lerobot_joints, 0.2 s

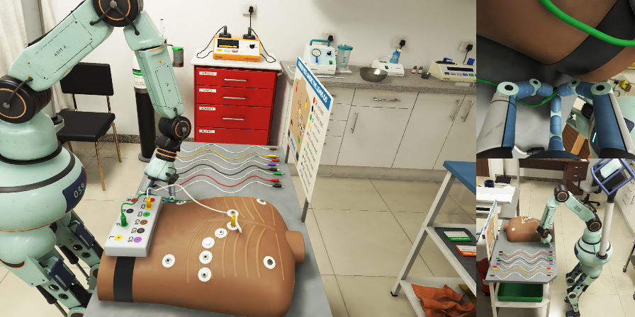R joints -5 38 122 -41 40 -138, 325 -76 11, -25 -44 -86, -96 4 26, 10, tips 0 -13 132, 10 5 132, -11 7 132. Torso joints 303. Base. Camera 538 -828 631, 5 86 -50, 100 -2 6
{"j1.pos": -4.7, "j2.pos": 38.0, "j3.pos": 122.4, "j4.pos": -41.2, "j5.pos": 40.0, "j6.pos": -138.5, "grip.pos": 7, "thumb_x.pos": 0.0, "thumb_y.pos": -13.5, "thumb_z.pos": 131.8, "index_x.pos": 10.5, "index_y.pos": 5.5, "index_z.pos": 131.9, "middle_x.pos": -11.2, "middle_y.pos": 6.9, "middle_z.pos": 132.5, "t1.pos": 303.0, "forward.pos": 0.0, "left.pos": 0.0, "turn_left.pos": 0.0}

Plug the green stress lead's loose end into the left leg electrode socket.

{"j1.pos": -5.9, "j2.pos": 37.6, "j3.pos": 124.6, "j4.pos": -46.8, "j5.pos": 38.1, "j6.pos": -137.9, "grip.pos": 0, "thumb_x.pos": 0.0, "thumb_y.pos": -10.2, "thumb_z.pos": 129.4, "index_x.pos": 5.7, "index_y.pos": 3.6, "index_z.pos": 128.9, "middle_x.pos": -6.2, "middle_y.pos": 3.1, "middle_z.pos": 129.4, "t1.pos": 302.9, "forward.pos": -0.1, "left.pos": 0.2, "turn_left.pos": 0.0}
